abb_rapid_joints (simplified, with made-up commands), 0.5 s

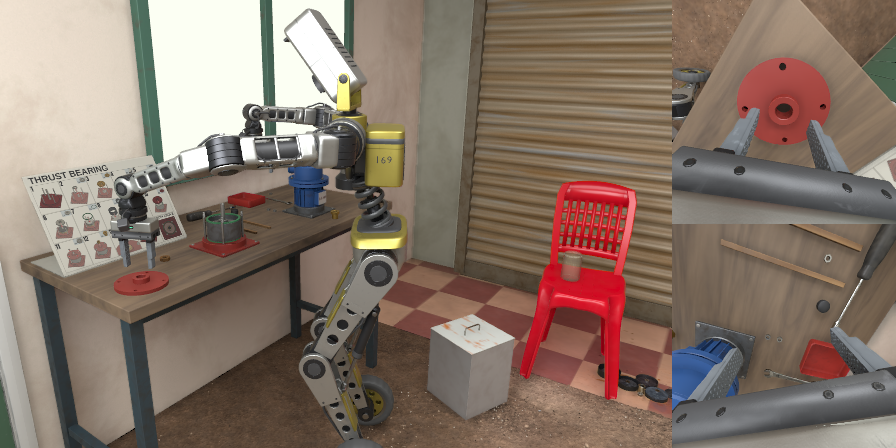R joints 88 68 -82 105 -89 96 -52, 419 -330 180, 0 0 -100, 100 0 0, 110. L joints 94 37 -119 56 -71 70 -79, 567 337 64, 0 0 -100, 100 -6 0, 60. Torso joints 405. Base. Camera -91 1579 591, 10 -95 -31, -99 -11 0
T_ROB_R: MoveAbsJ [88.4,67.7,-82.2,105.5,-88.8,96.3,-52.5], v10, fine, tool0;
T_ROB_R: g_MoveTo 110.0;
T_ROB_L: MoveAbsJ [94.0,37.0,-119.5,55.8,-71.3,69.5,-78.9], v10, fine, tool0;
T_ROB_L: g_MoveTo 59.8;
Set_torso [404.5];
Set_base [0.0,0.0,0.0];

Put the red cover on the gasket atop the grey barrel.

T_ROB_L: MoveAbsJ [88.6,34.8,-118.9,51.4,-71.4,66.5,-80.9], v80, fine, tool0;
